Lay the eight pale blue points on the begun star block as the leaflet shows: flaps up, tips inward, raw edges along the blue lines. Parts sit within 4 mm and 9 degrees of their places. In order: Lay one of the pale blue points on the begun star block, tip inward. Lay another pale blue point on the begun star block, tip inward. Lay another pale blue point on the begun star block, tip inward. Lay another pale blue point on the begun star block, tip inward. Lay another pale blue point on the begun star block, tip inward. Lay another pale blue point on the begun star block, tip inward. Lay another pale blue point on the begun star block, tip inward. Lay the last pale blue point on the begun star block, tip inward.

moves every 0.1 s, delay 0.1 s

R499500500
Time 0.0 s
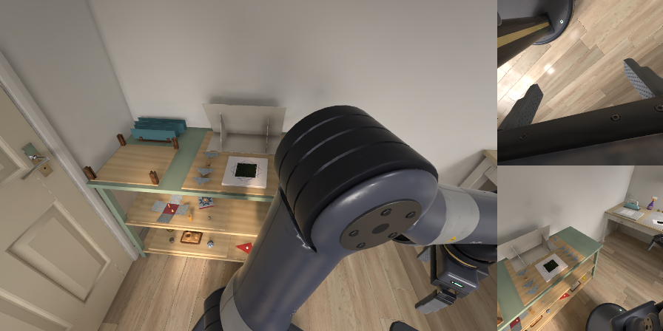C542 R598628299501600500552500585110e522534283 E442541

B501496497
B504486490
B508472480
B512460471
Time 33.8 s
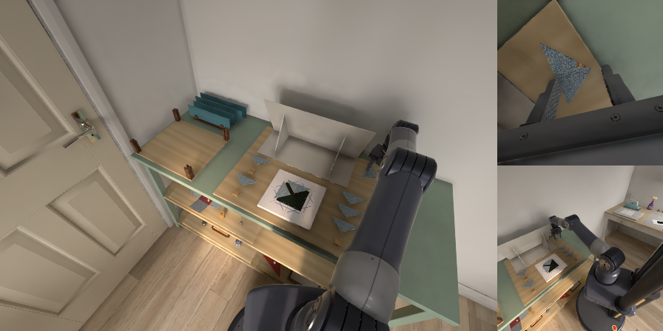C549 R637684399500600500568500427057e593601332 E505549

R499508505
R499503501
R500501499
hold
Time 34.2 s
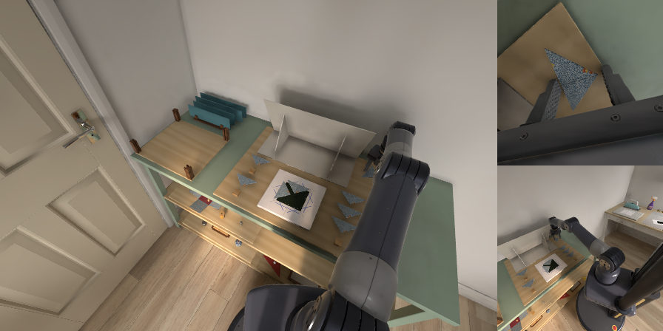C549 R637687401500600500568500427057e593605332 E505549

hold
R499500499500500500491
hold
hold
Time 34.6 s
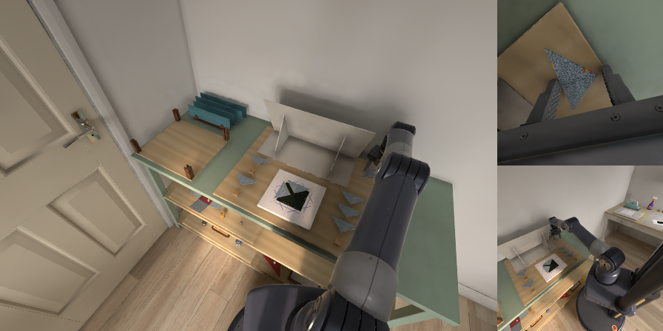C549 R637687401500600500568500427050e593604332 E505549

R500500499
R500500499500500500497
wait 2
R500494499
R500486498500499500500
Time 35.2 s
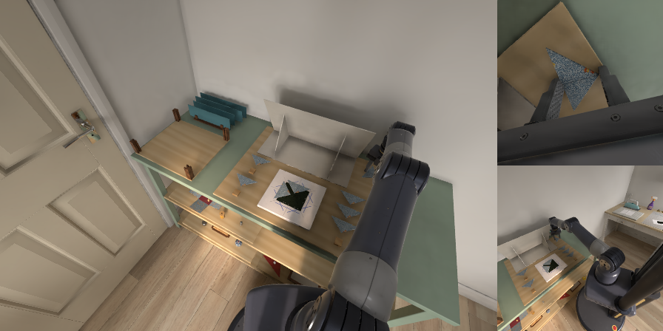C549 R637686401500600500568500427049e593604332 E505549

R499479492500494500500
R497477484500488500500
R492478472500479500500
R488481462500470500500
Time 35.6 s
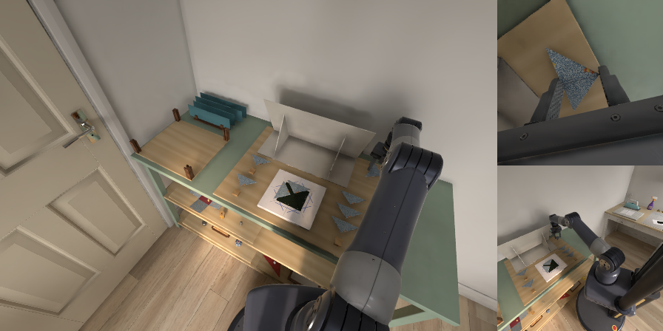C549 R635678394500600500580500440049e592589328 E505549

R478485454500462500500
R467489450500455501500
R454492453500451501500
R446496463499450500500
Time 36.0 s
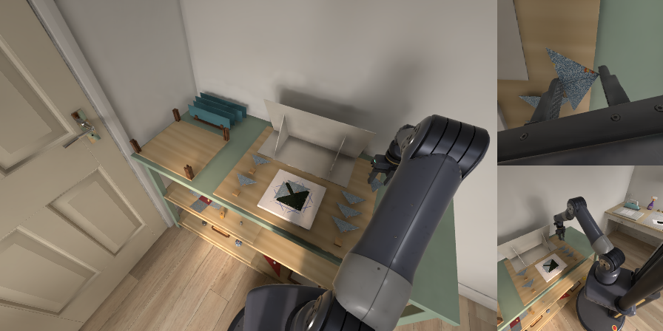C549 R623672375500600501600500501049e585564317 E505549

R438498475499450500500
R435499484499450501500
R435500491499454501500
R434500496500460501500
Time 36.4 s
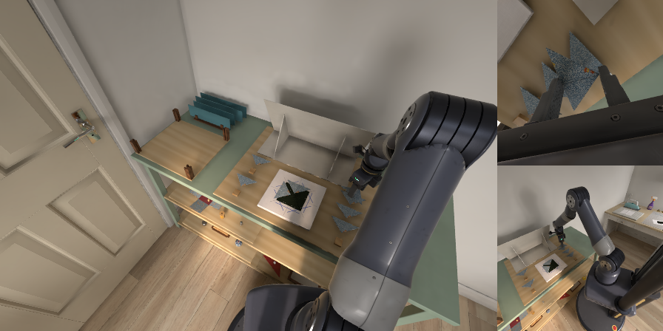C549 R595672367500600500574500568049e571553314 E505549

R435501499500471500500
R434502500500481500500
R435505500500491501500
R435508498500497501500
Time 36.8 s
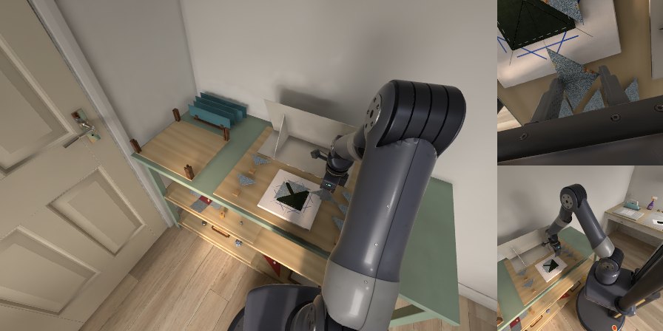C549 R567673367501600500549499587049e556549314 E505549

R441510495
R449512492
R464512492
R478510494
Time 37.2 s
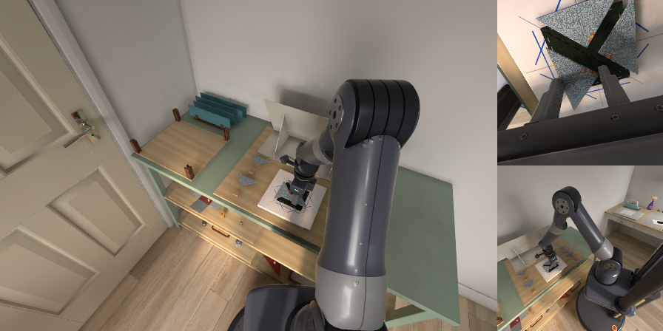C549 R545678364501600500548500588049e545550316 E505549

R490506496
R496502498
hold
hold
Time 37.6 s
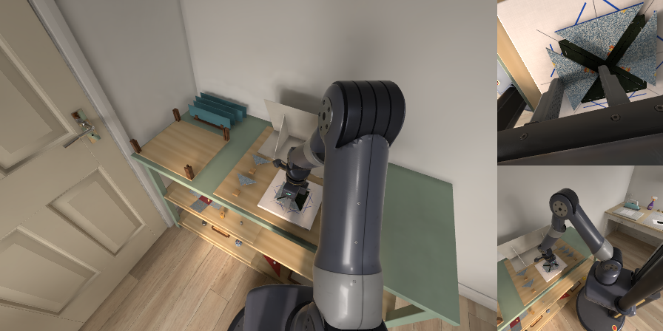C549 R542680363500600500548500587049e543550317 E505549

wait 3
R502500500
hold
hold
R500499499
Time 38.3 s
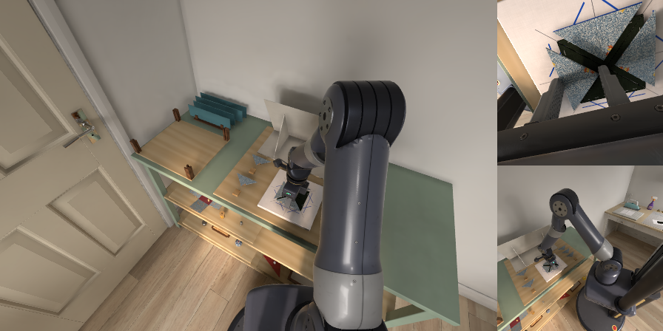C549 R542680363500600500549500587049e543551317 E505549

hold
R500501499
R500506499
R501508499
R501506499
R501503499
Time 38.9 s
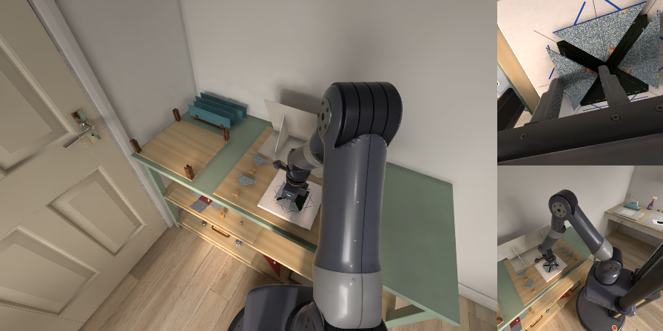C549 R542683363500600500549500587049e543552319 E505549

R500501499
hold
hold
R500499500500500500507
hold
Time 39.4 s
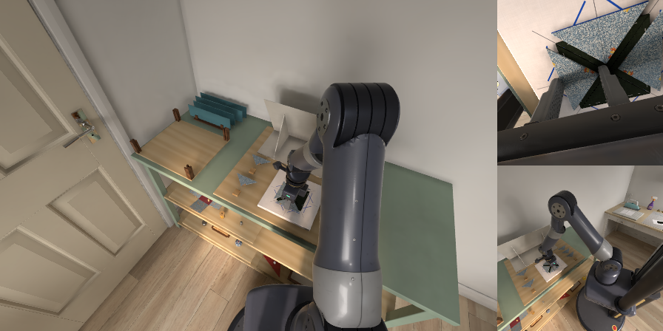C549 R542683363500600500549500587049e543552319 E505549

R501500499
hold
R501499499
R500495499
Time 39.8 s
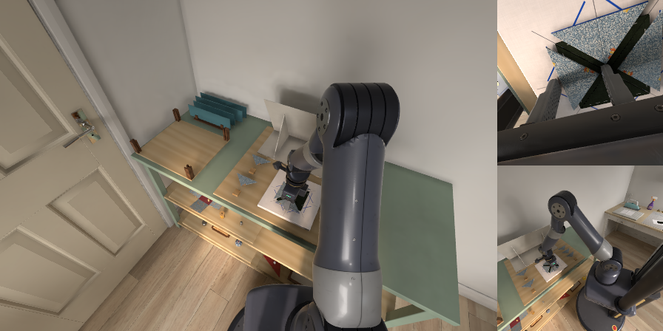C549 R542683363500600500548500587056e543552319 E505549

R500490499
R505486497
R511483494
R522483487500501500500
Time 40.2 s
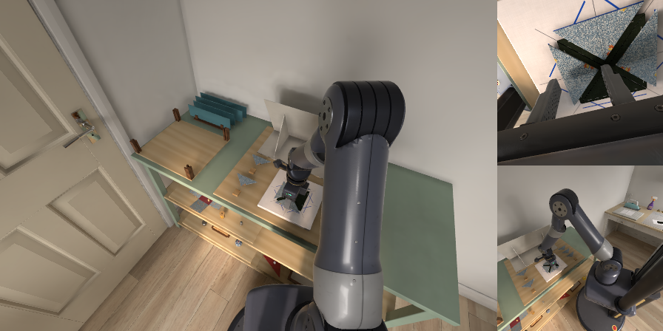C549 R544679362500600500549500587056e545549315 E505549

R532485481
R542489476
R548493473
R550499471
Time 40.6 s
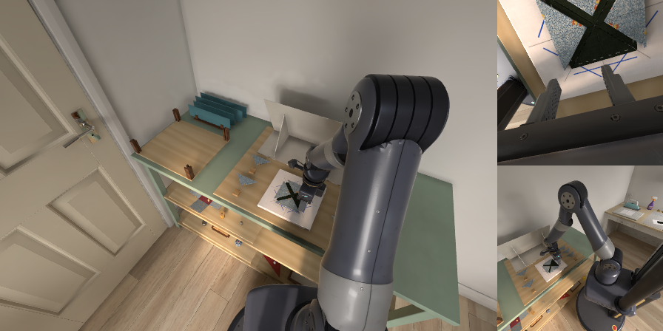C549 R559673354500600500549500587056e554544307 E505549

R550503470500501500500
R546507473
R542510476
R530510483
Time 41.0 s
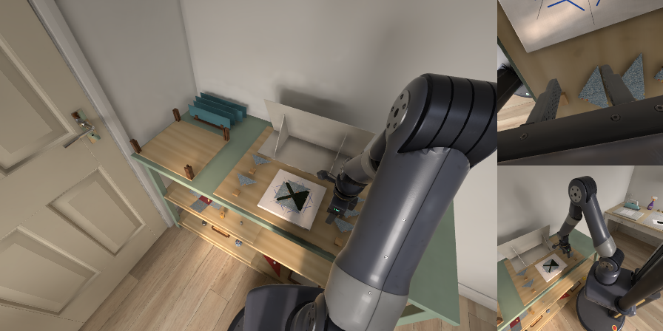C549 R579675343499600500550500586056e565543304 E505549

R519509489
R509505495
hold
hold
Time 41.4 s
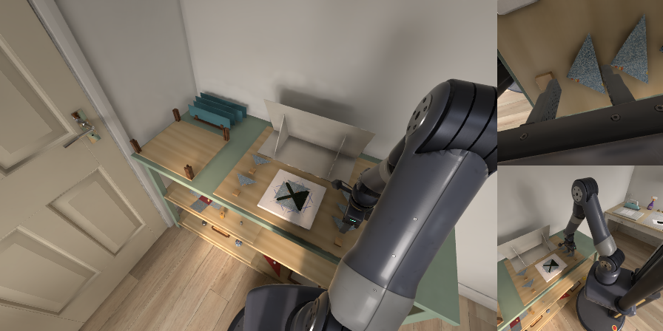C549 R587678339500600500550500587056e569545304 E505549

hold
hold
R500500499
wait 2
R501506500
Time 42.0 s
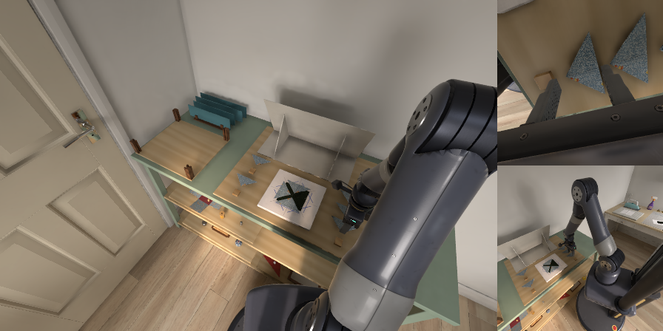C549 R587678339500600500550500587056e569545304 E505549

R503512500500499500500
R503513500
R501511500500499500500
R500507499
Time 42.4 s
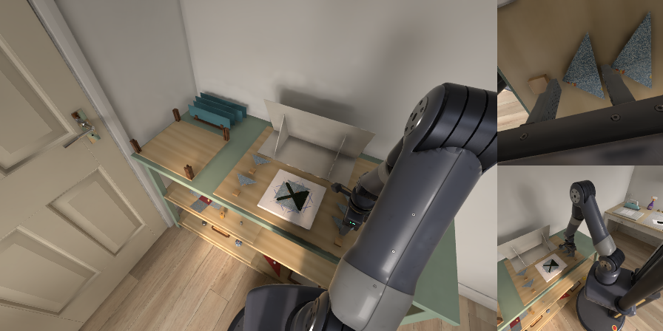C549 R587684339500600500549500587056e571548308 E505549

R500504499
hold
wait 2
R500500500500500500491
hold
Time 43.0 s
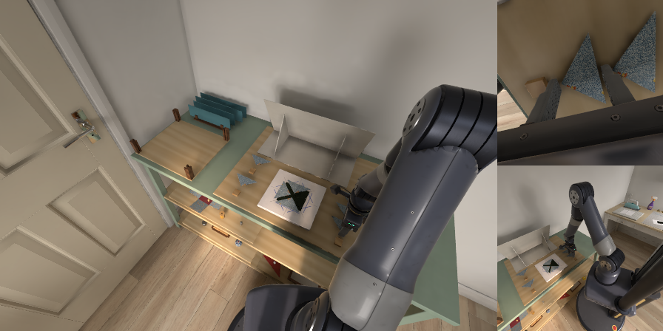C549 R588685339500600500549500587056e572549309 E505549

hold
R499499499
R500496499
R500491499500500500497
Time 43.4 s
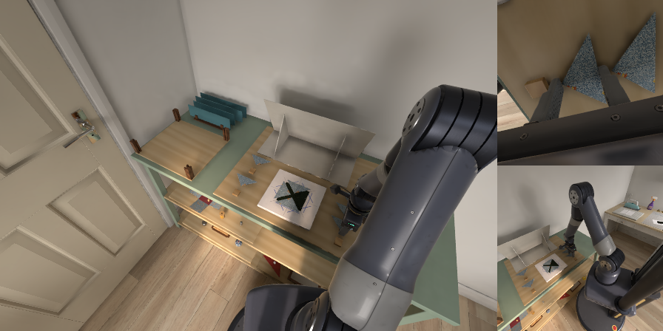C549 R587685339500600500549500587050e572549308 E505549

R498485501500502500500
R495482503500506500500
R490481508500514500500
R483483514500524500500
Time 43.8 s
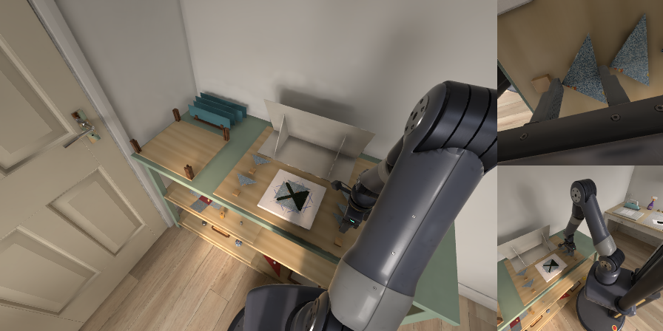C549 R586678340500600500555500584050e568544304 E505549

R477486520500532500500
R473490523500537499500
R470494526500541500500
R470498525500542500500
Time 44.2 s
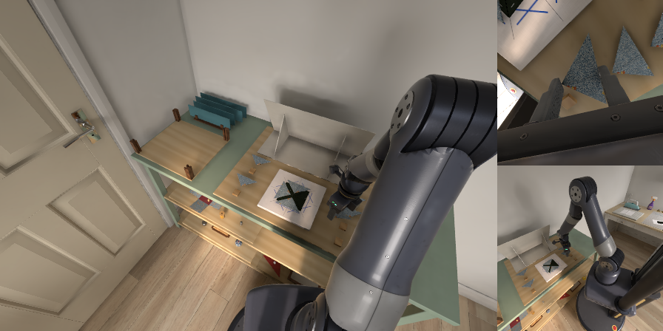C549 R575673349501600500588500547049e560544306 E505549

R471502525500542500500
R470506525500542500500
R471510524500540500500
R474513521501536500500
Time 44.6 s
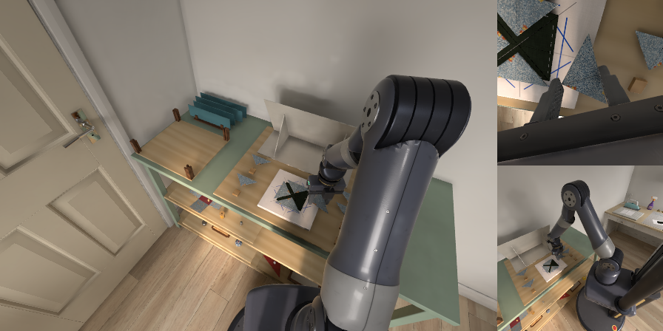C549 R562674360500600499599500487049e553548313 E505549

R481513516501528500500
R488511510500519500500
R494506505500510500500
R498502502
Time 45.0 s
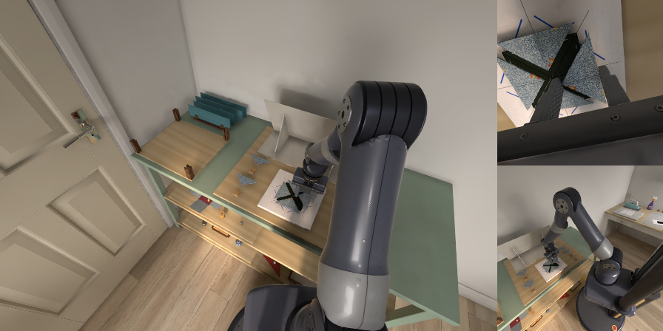C549 R555680366501600499588499452049e550552318 E505549

hold
hold
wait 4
R501499498
hold
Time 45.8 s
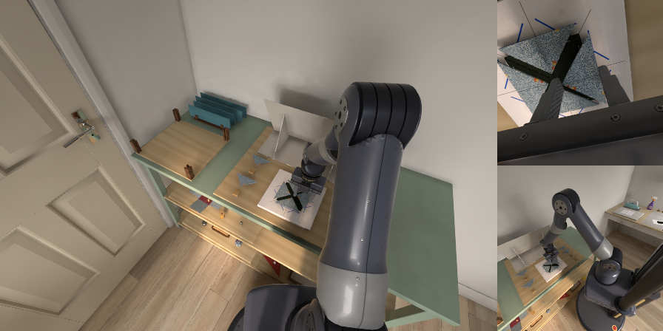C549 R554680366500600500587499451049e550552318 E505549

hold
hold
R500505500
R500509500
R500508500
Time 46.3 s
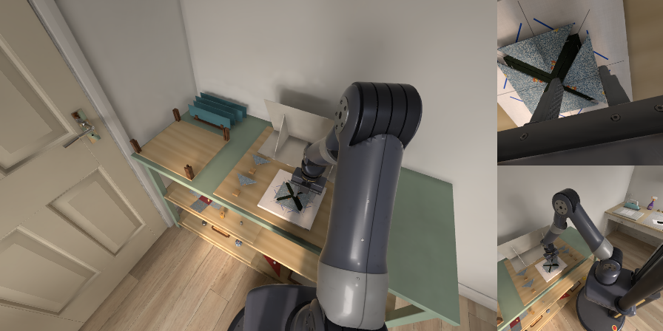C549 R555682366500600500587499452050e550553320 E505549

R500504499
hold
hold
hold
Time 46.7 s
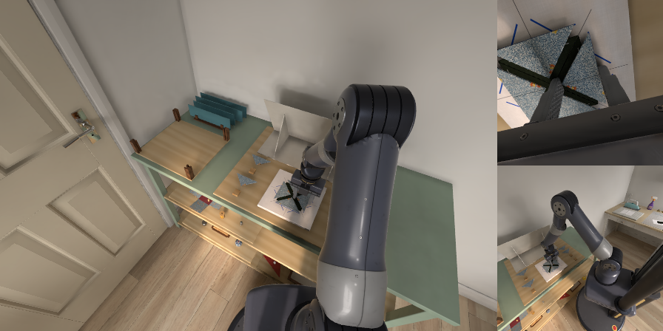C549 R554683366500600500587499452049e550554321 E505549

R501500499500501500507
hold
R500500500
hold
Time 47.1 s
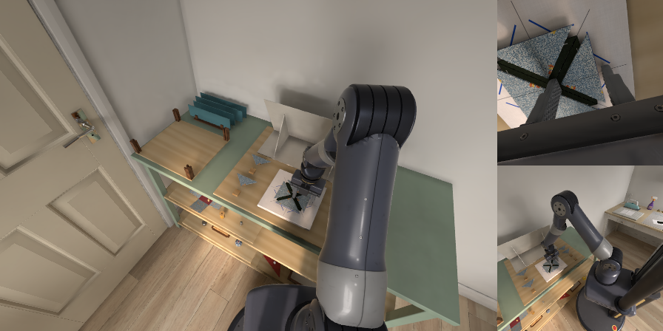C549 R555683366500600499587499451056e551554321 E505549

R500497500
R500492499
R502487498501502500500
R506483497500506500500
R513483495500514500500
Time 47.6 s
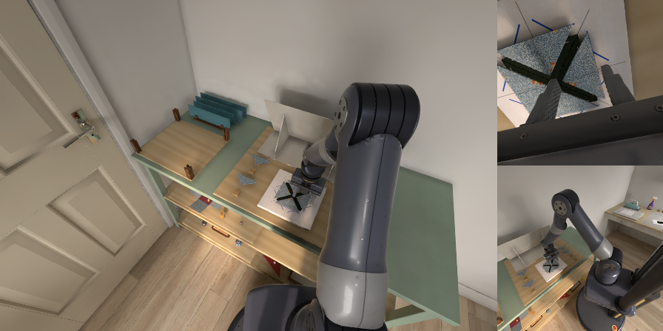C549 R555680366500600500586500449056e551551317 E505549

R522484493500523500500
R530488489500531500500
R535490488500538500500
R536494487500541500500
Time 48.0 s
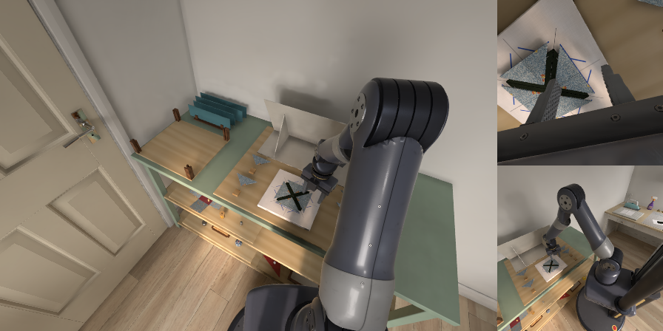C549 R566674363500600500560500420057e557547312 E505549

R537498487500541500500
R538502486500541500500
R539505486500542499500
R536507487500540499500
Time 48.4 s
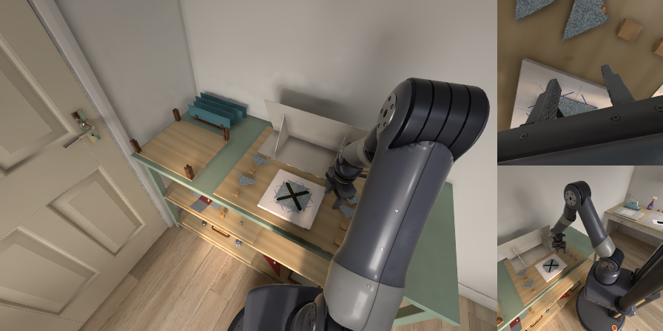C549 R582673358499600500503500400057e566547309 E505549

R532509489500535499500
R524509492500527500500
R516508494500518500500
R508505496500509499500
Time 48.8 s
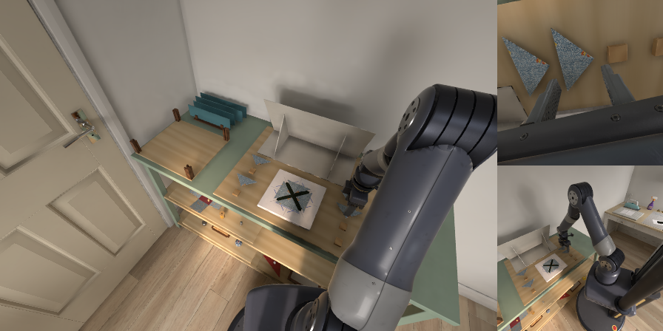C549 R594677354499600500456500410057e572550310 E505549

R503503498
R501501499500501500500
R500499500
hold
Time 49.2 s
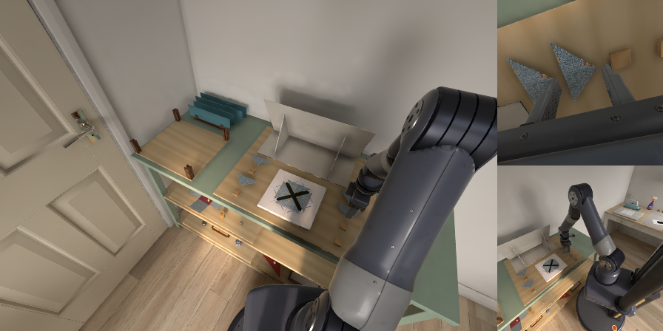C549 R596678353500600500451500413056e573551310 E505549

R499503500
R499510500
R499513500
R500511499
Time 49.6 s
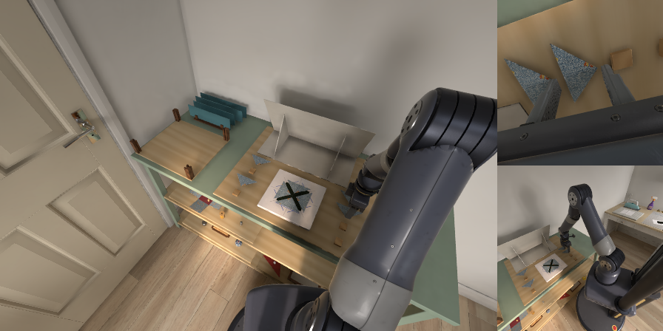C549 R595681353500600500451500413056e574553312 E505549

R500509499
R500505499
R500503499
hold
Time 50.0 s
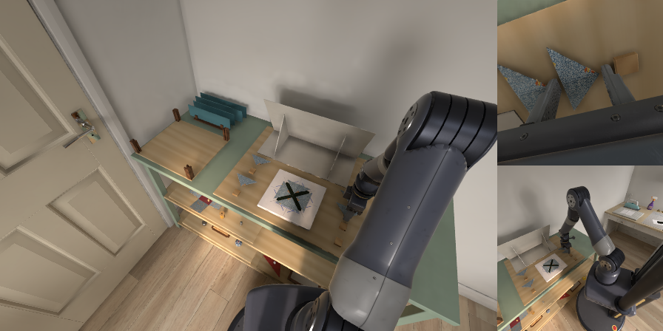C549 R595685353500600500451500413056e575554314 E505549

hold
hold
R499499500500500500491
hold
R500499499
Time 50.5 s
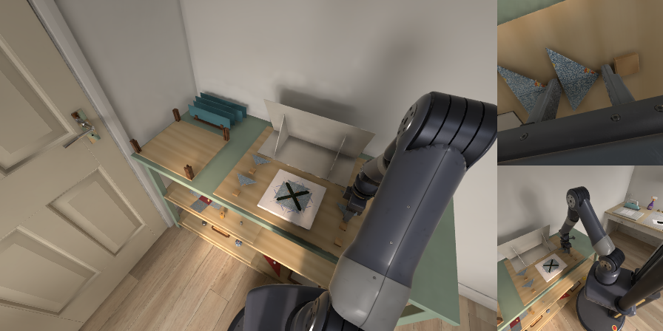C549 R595685353500600500451500413050e575554314 E505549

hold
R500496499
R500491500500500500497
R498486500500498500500
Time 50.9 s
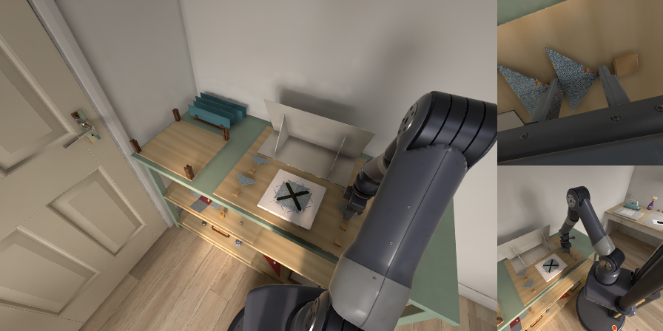C549 R595683353500600500451500413050e574553313 E505549

R494482501500493500500
R487481503500485500500
R478482505500475500500
R471486508500466500500
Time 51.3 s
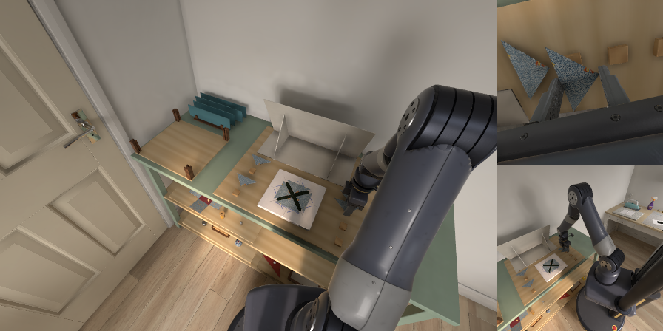C549 R590676355500600500472500404050e569549309 E505549

R466489509500460500500
R463493510500456501500
R462496510500456501500
R462498510500455501500
